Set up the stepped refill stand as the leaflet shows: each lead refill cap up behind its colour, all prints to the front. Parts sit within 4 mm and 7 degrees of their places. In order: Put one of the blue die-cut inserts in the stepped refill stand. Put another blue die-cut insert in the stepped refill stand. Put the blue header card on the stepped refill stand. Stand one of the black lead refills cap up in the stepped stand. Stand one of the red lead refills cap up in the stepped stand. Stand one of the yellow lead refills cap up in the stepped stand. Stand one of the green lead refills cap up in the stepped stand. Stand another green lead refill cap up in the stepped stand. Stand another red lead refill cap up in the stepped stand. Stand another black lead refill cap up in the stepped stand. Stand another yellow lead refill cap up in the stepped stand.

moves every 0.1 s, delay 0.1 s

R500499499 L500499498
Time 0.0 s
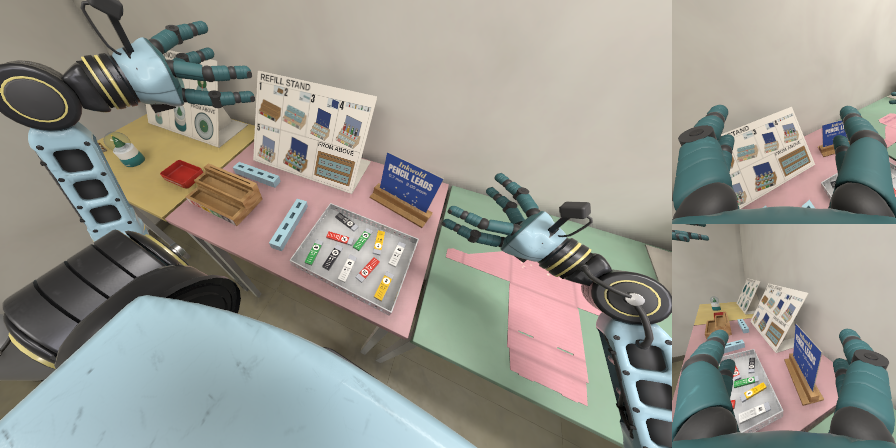C555 R565579317443507582582494557112t519434631i519566631m481566631r481434631e596603200 L453535352575507566563521426112t519566631i519434631m481434631r481566631e411601285 E530555

B501503504
B502512514
L499500500 B503524528
B505536541
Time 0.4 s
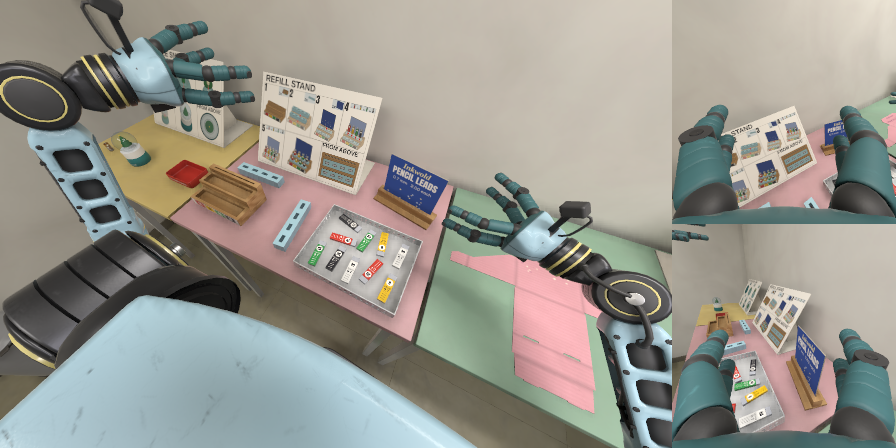C554 R565579317443506582582494557112t519434631i519566631m481566631r481434631e595603199 L453534352575507566563521426112t519566631i519434631m481434631r481566631e411601286 E530555

B506546552
B506553561
B506558567
R499499497 B507560570
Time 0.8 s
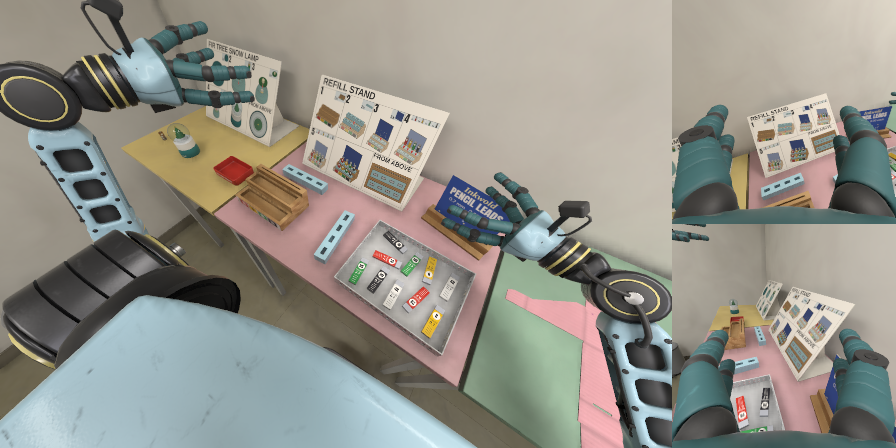C555 R565579317443507582582494557112t519434631i519566631m481566631r481434631e598603195 L453535352575507566564521426112t519566631i519434631m481434631r481566631e414601284 E530555

B507560570
B506557566
B506552559
B505543550
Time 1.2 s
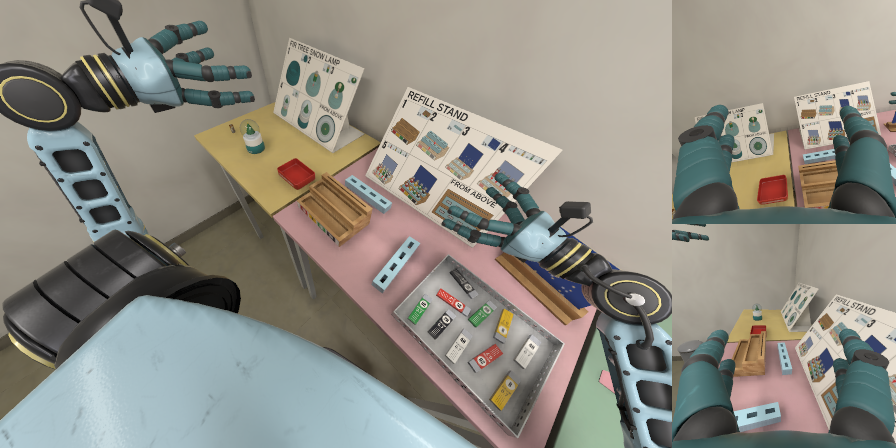C555 R565579317443507582582494557112t519434631i519566631m481566631r481434631e598603195 L453535351575507566563520425112t519566631i519434631m481434631r481566631e415601284 E530555

B504533539
B503522526
B502510512
hold
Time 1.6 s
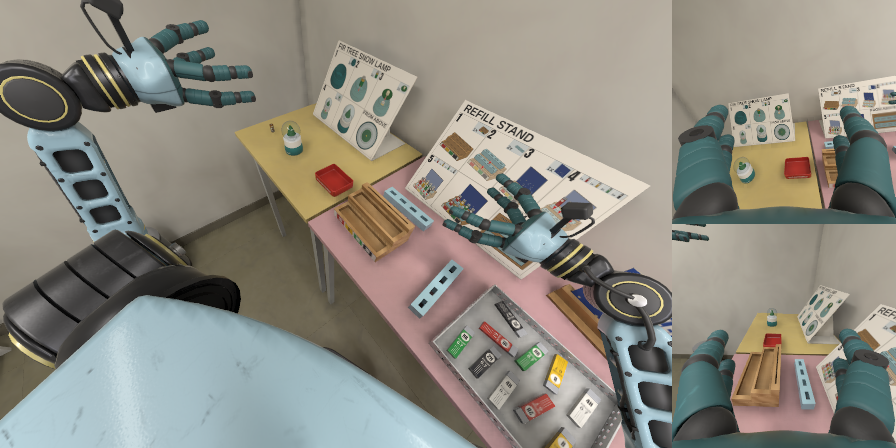C555 R566579316443507582582494557112t519434631i519566631m481566631r481434631e598603198 L454535351575507566563520425112t519566631i519434631m481434631r481566631e413601284 E530555

hold
hold
hold
hold
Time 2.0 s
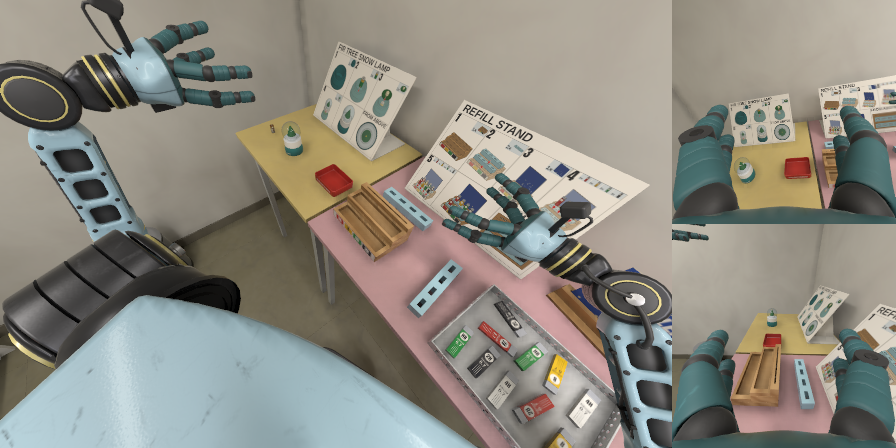C555 R565579317443507582582494557112t519434631i519566631m481566631r481434631e596603200 L453535352575507566563521426112t519566631i519434631m481434631r481566631e410601285 E530555

hold
hold
hold
E493499
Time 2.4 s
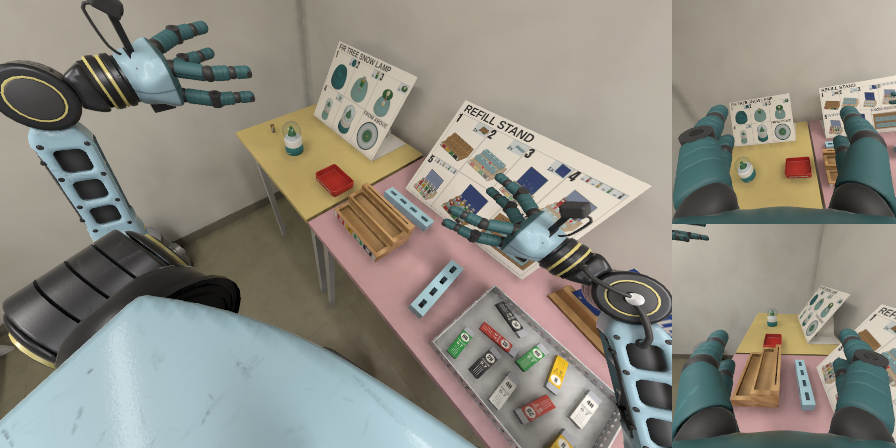C555 R565579317443507582582494557112t519434631i519566631m481566631r481434631e596603200 L453535352575507566563521426112t519566631i519434631m481434631r481566631e411601285 E530555

E471495
E439489
E411485
E400483
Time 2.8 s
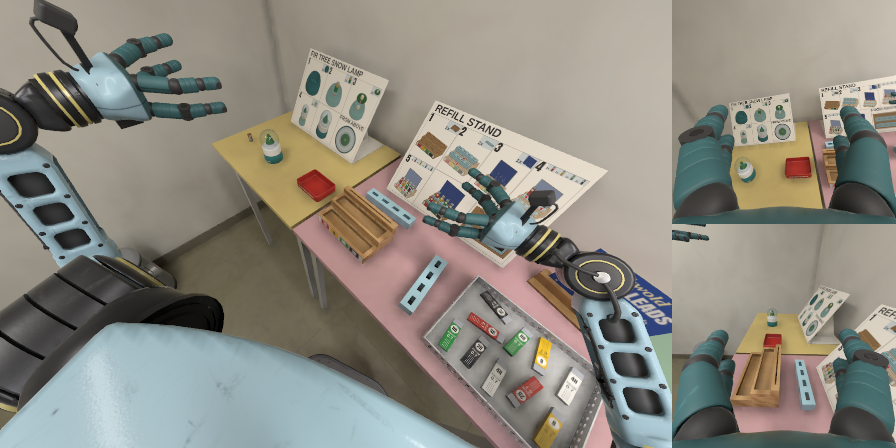C553 R552580325432507573573494568112t519434631i519566631m481566631r481434631e599603214 L436536343565507576574521436112t519566631i519434631m481434631r481566631e404601271 E522553

E411485
E440489
hold
hold
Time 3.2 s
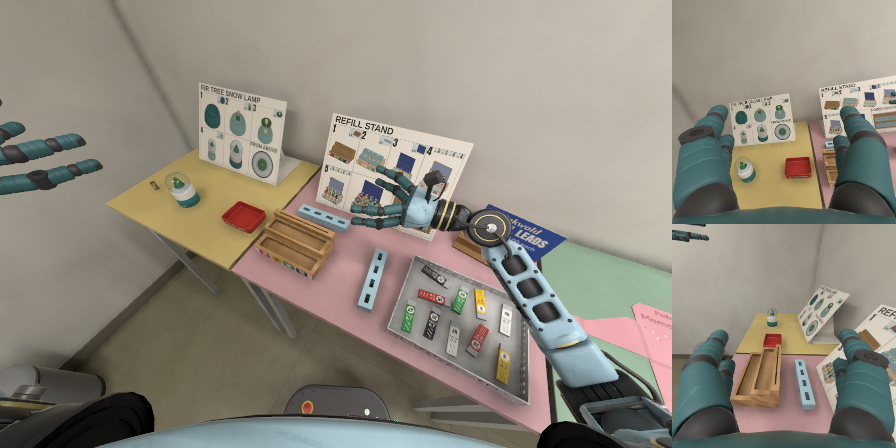C550 R515581336411507545545494589112t519434631i519566631m481566631r481434631e598605248 L400537314535507594591521465112t519566631i519434631m481434631r481566631e395603234 E502550

hold
hold
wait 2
L504502504499502502500t500495500i500505500m500505500r500495500
L509504511498505503500t500488500i500512500m500512500r500488500
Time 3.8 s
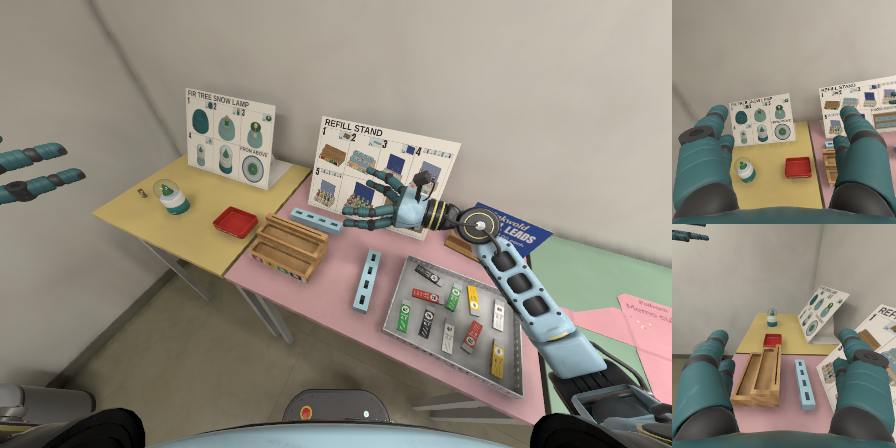C549 R513581337410507543543494590112t519434631i519566631m481566631r481434631e598605251 L398537311532507594592521467112t519566631i519434631m481434631r481566631e395603232 E501549

L517510523497509507500t500488500i500512500m500512500r500488500
L526515533496513509500t500489500i500511500m500511500r500489500
L533522540494516512500t500489500i500511500m500511500r500489500
L539526543493518513500t500489500i500511500m500511500r500489500
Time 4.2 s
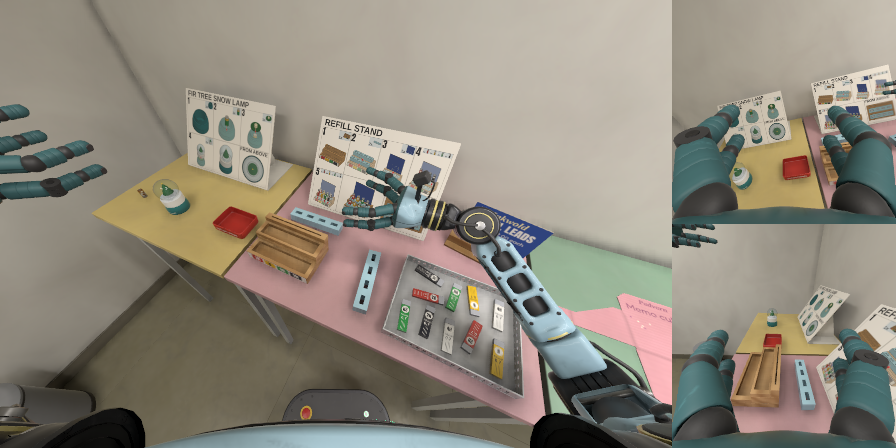C549 R513581337410507543543494590112t519434631i519566631m481566631r481434631e598605251 L404540319541513590587526457089t519552631i519447631m481447631r481553631e392601233 E501549

L543530543493519514500t500489500i500511500m500511500r500489500
L546532542493519515500t500489500i500511500m500511500r500489500
L548534539493520515500t500489500i500511500m500511500r500489500
L550536537493519515500t500495500i500511500m500511500r500489500
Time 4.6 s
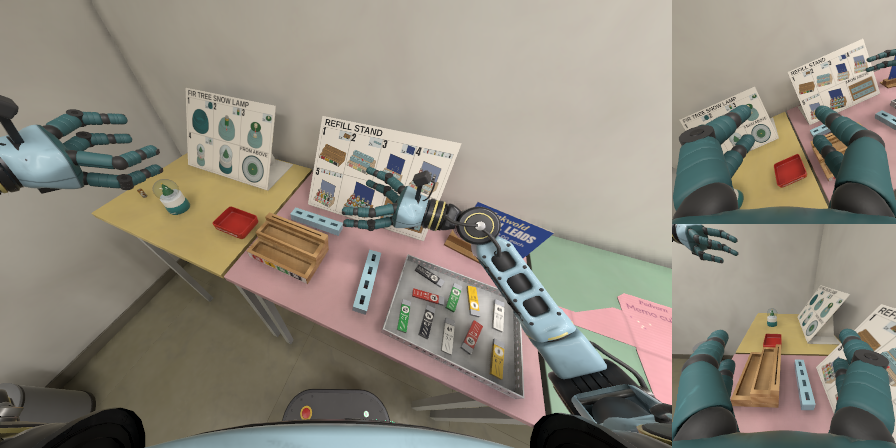C549 R513581337410507543543494590112t519434631i519566631m481566631r481434631e598605251 L418550333556527578571534438062t519538631i519459631m481459631r481541631e386593238 E501549

L550537534494519516500t500495500i500505500m500505500r500495500
L548538532494518516500i500505500m500505500r500495500
L546539530494517517500t500492498i500510498m500510498r500490498
L544539528493516518500t500499499i500502499m500502499r500498499e512487550
